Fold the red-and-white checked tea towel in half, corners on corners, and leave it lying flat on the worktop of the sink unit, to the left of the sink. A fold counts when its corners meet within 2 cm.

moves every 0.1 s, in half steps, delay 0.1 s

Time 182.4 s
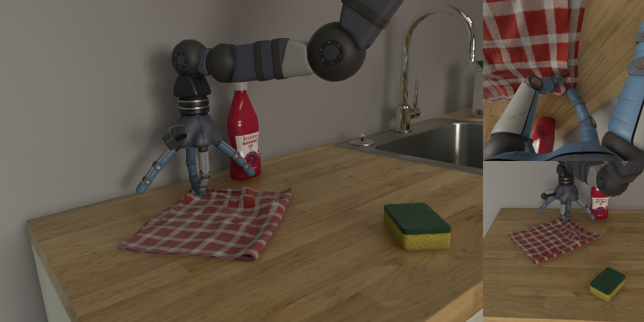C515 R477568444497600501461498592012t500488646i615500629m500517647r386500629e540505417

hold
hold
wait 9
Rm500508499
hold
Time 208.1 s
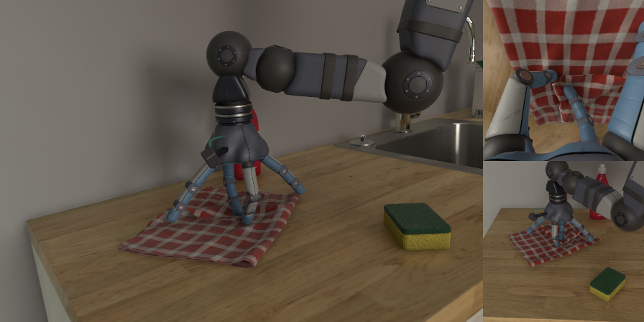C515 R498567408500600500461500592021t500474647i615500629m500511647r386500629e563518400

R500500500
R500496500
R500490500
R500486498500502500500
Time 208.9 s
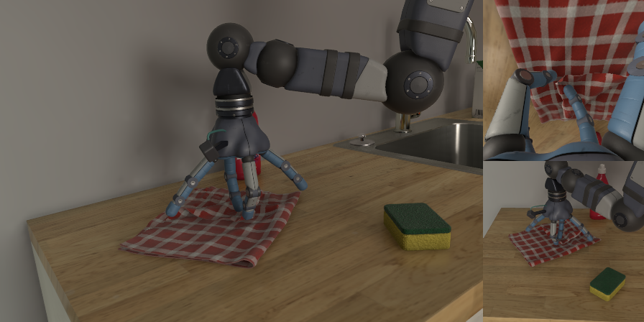C515 R499564406500600500465500594021t500474647i615500629m500511647r386500629e563518400

R502500496500502500500
hold
hold
Rt500504500
Rt500512500
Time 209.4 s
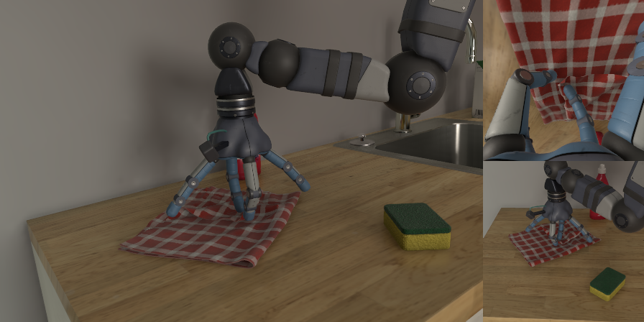C515 R499564405500600500466500594019t500477647i615500629m500511647r386500629e564518400

hold
hold
hold
hold
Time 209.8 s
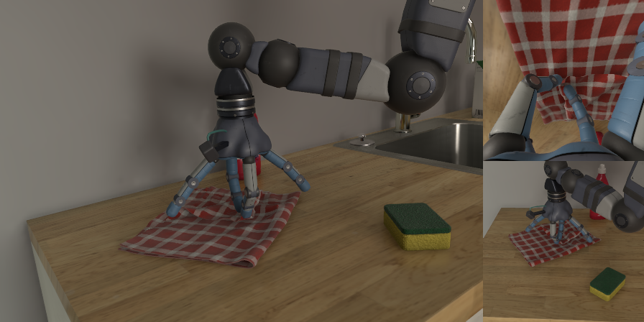C515 R499564405500600500466500594009t500486647i615500629m500511647r386500629e564518400

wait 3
Rt500488499
hold
Rt500486500
Rt500487501
hold
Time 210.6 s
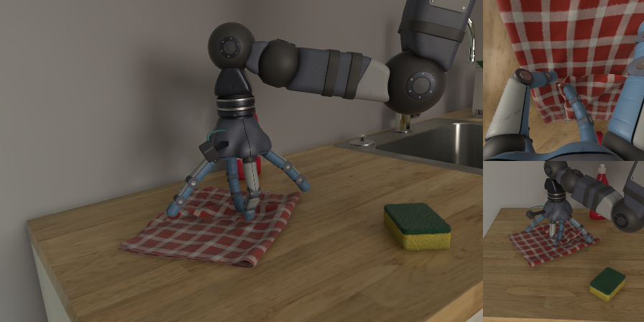C515 R499564405500600500466500594023t500472646i615500629m500511647r386500629e564518400

Rt500495500
hold
hold
hold
R493494511500496500500
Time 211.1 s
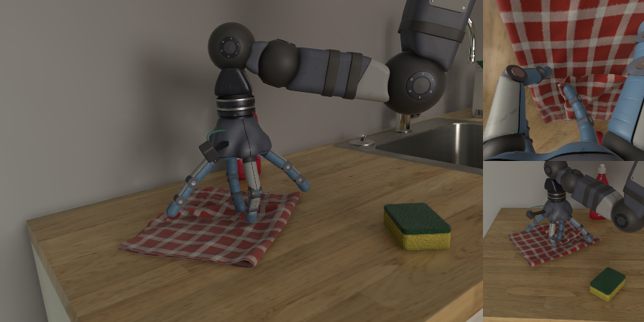C515 R499564405500600500466500594031t500465647i615500629m500511647r386500629e564518400

R487488521498490498500
R484492529498488496500
R484498533500490496500
R484502533500490496500
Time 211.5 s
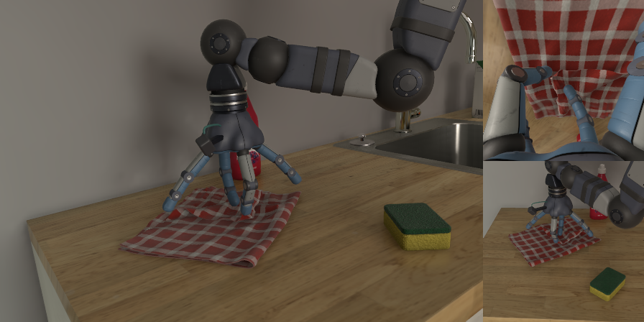C515 R496562411502600499459502591031t500465647i615500629m500511647r386500629e559516402

R484502531500490496500
R488510527500492494500
R491520519500494496500
R495526508500498496500
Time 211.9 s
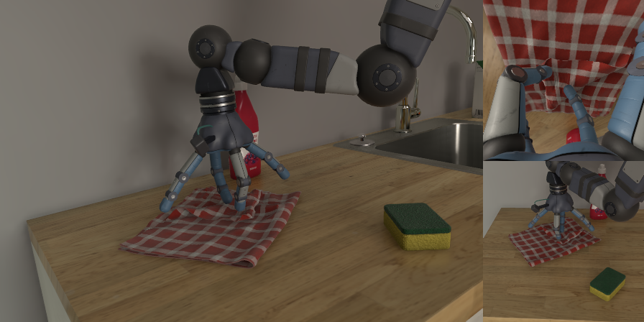C515 R493566417506600499453504588031t500465647i615500629m500511647r386500629e554515404

R498524502
R500514500
R502506500
hold
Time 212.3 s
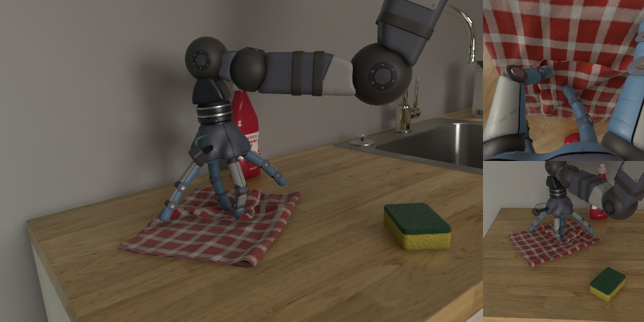C515 R493568417506600499454504589029t500465647i615500629m499510645r386500629e554514404

hold
Rt500483500
hold
hold
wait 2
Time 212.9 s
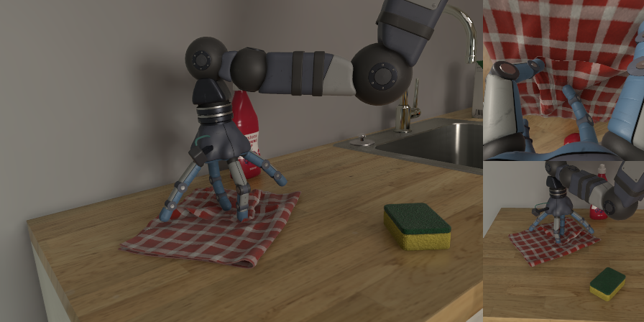C515 R493568417506600499454504589045t500448647i615500629m499509645r386500629e554514404

hold
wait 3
R504490498498500502500
R504476498498500506500
R505470492501500508500
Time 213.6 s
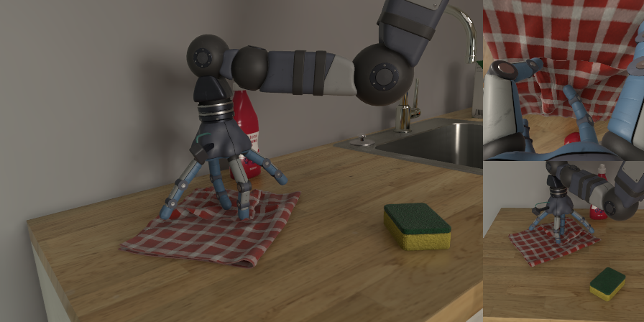C515 R493565417504600498454503588047t500448647i615500629m500511646r386500629e555515404

R507472484503502508500
R512484475502504506500
R511496481
R504500494
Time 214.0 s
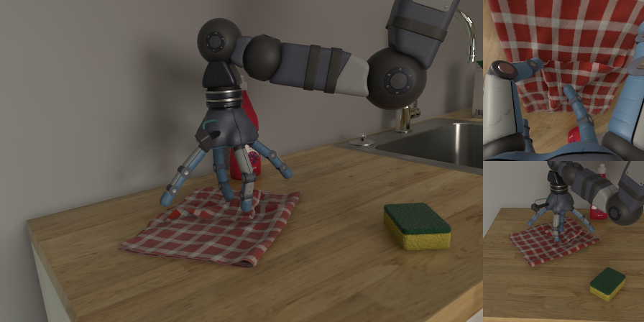C515 R495562413500600500455500589048t500448647i615500629m500511647r386500629e559516402

hold
hold
hold
R505498490500502502500
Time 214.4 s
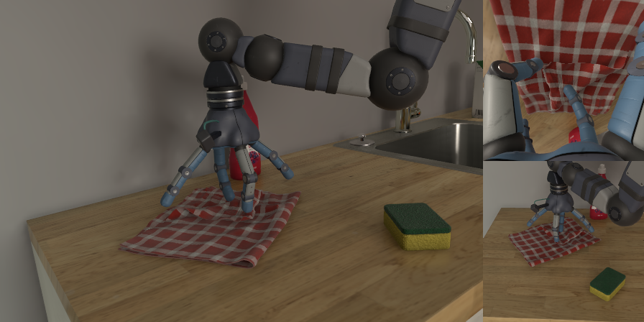C515 R495561413500600500455500589048t500448647i615500629m500511647r386500629e559516402

R511498479
R516498471500502502500
R514498469500504504500
R514500471500504504500
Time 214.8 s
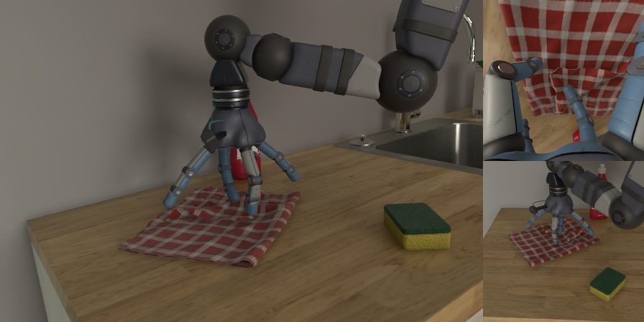C515 R498561407497600500457499590048t500448647i615500629m500511647r386500629e563518400

R513500477
R507500487
hold
hold
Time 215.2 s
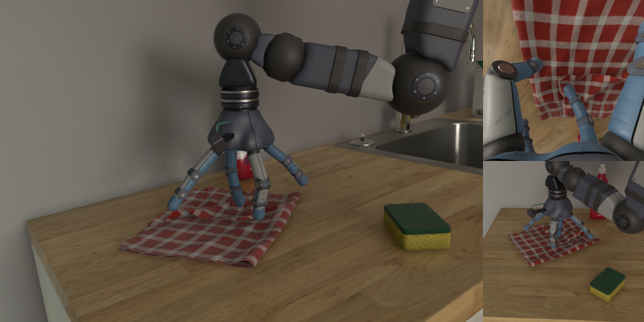C515 R499561404497600500458498591048t500448647i615500629m500511647r386500629e565518399

hold
Rt500521500
Rt500518501
Rt500519500
Rt500514499
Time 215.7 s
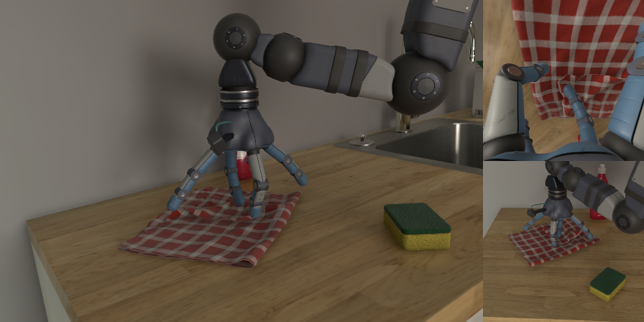C515 R499561404497600500458499591029t500467647i615500629m500511647r386500629e565518399

hold
hold
hold
hold
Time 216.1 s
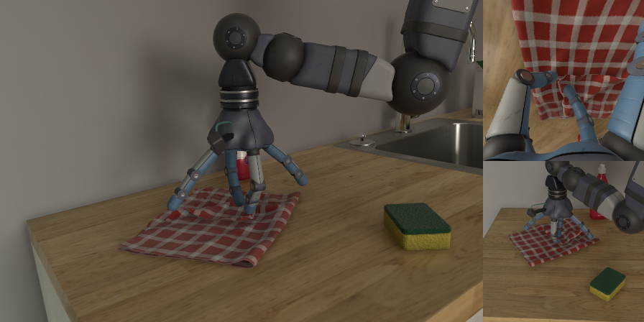C515 R499561404497600500458499591019t500477646i615500629m500511647r386500629e565518399

hold
Rt500512501m500508500
hold
Rt500511500m500508500
Rm500508499
Rm500508499
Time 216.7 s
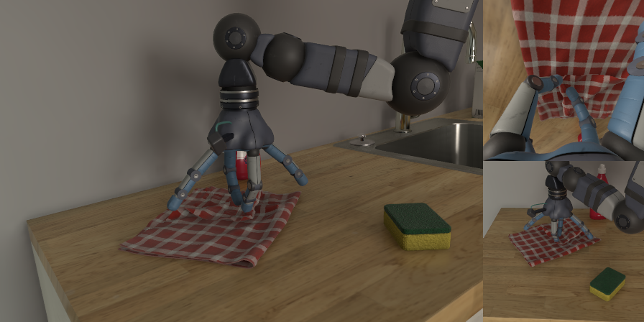C515 R499561404497600500458499591014t500490647i615500629m500520646r386500629e565518399

Rm500509500
Rm500511501
Rm500510501
hold
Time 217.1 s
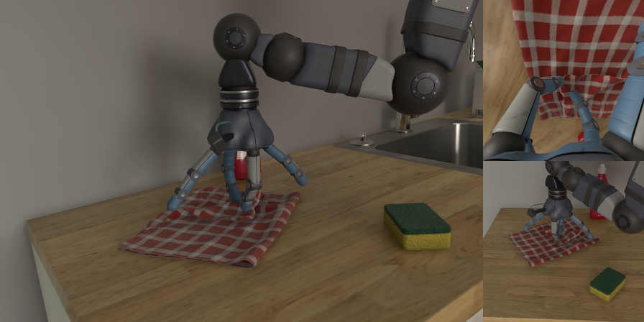C515 R499561404497600500458499591024t500490647i615500629m500530646r386500629e565518399

hold
hold
hold
R508506497501498508500
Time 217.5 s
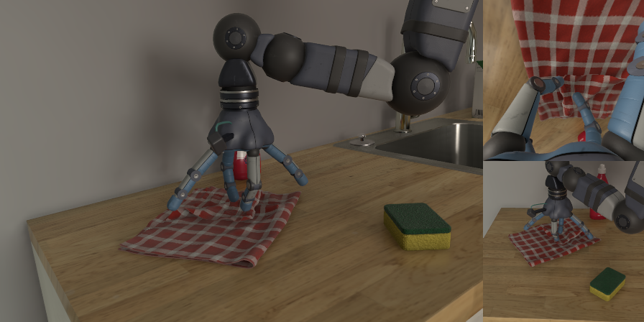C515 R499561404497600500458499591029t500490647i615500629m500535647r386500629e565518399

R514514493501496514500
R516520493501496514500
R508520497501496512500
R506520500
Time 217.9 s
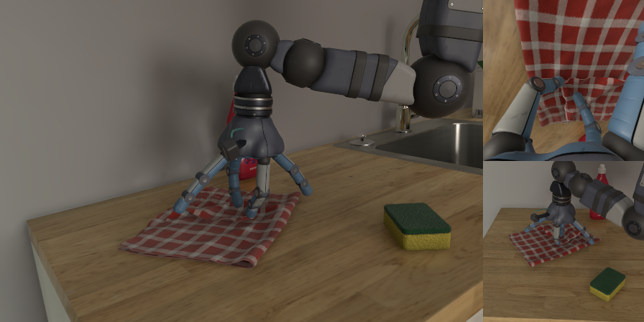C515 R501565403487599500456494589029t500490647i615500629m500535647r386500629e574520399

R502518500502500502500
R498510500
hold
hold
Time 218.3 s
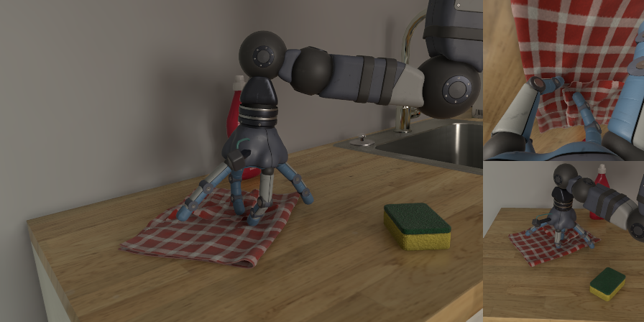C515 R502567403486599501456493589029t500490647i615500629m500535647r386500629e575520399

R498500504498500500500
R496500506
R494498506
R494498506
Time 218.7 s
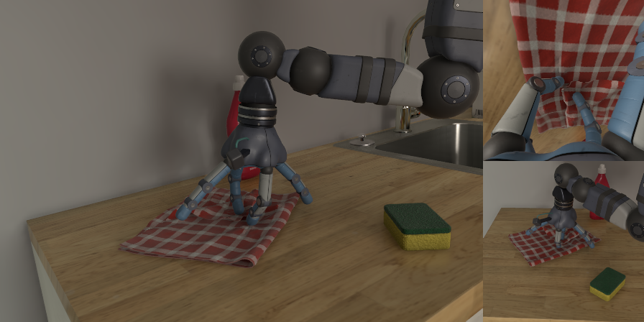C515 R501567404486599501456493589029t500490647i615500629m500535647r386500629e575520399

R497498508
R496498506
R496498506
R496498506
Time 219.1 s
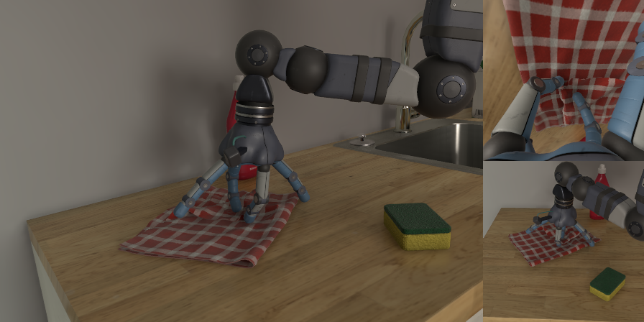C515 R500566406486599501456493589029t500490647i615500629m500535647r386500629e573520399

R498496506
R498496504
R498498504
hold
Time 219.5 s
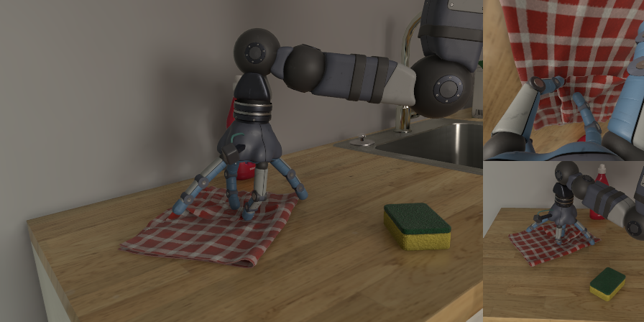C515 R500566407486599501456493589029t500490647i615500629m500535647r386500629e573520399

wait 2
Rm500492502
hold
Rm500492502
Rm500490500
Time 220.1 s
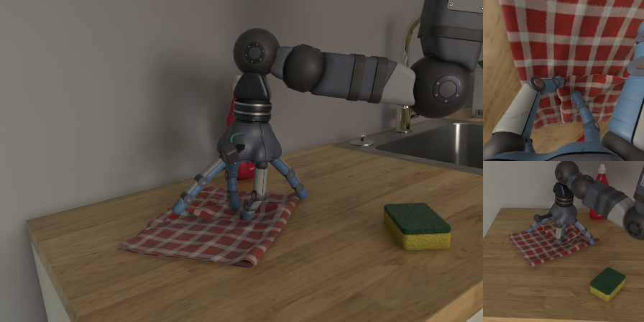C515 R500566407486599501456493589022t500490647i615500629m500528649r386500629e573520399

Rm500488498
Rm500490498
Rm500494498
hold
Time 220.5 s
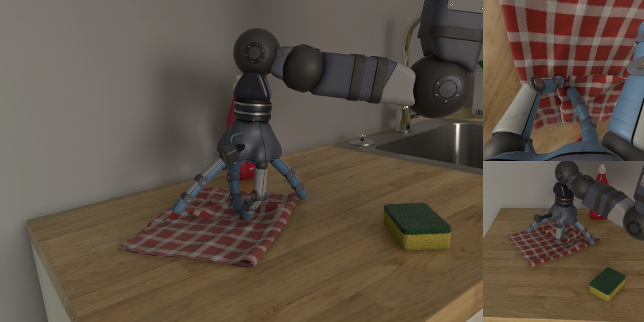C515 R500566407486599501456493589011t500490647i615500629m500518647r386500629e573520399

hold
R498502498502500494500
R498506498501500490500
R496506500499500488500
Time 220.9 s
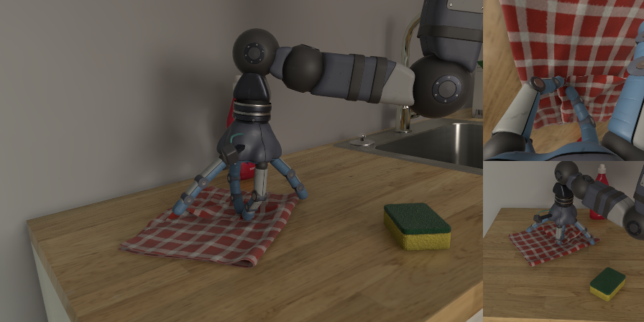C515 R499566407489599501456494589010t500490647i615500629m500516647r386500629e570519399

R498506500499500486500
hold
hold
hold
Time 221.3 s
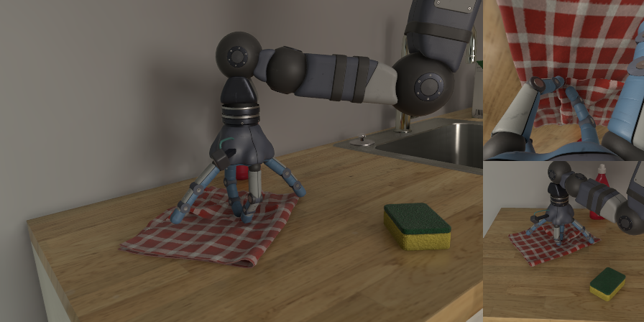C515 R499567407496600501455497589010t500490647i615500629m500516647r386500629e567519400

R500500500
hold
R500496500
R500490500498500500500
R500488498498502498500
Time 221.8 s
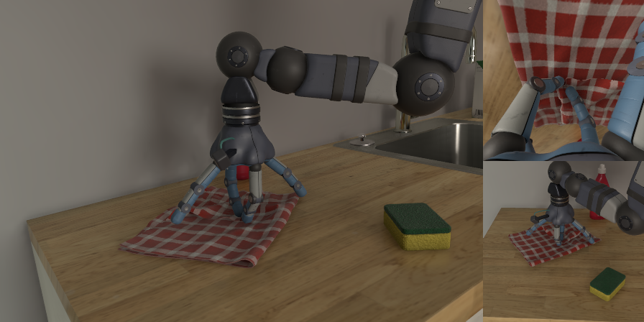C515 R499566407496600500455498589010t500490647i615500629m500516647r386500629e567519400

R502490496
R502492494500504498500
R502496496
hold
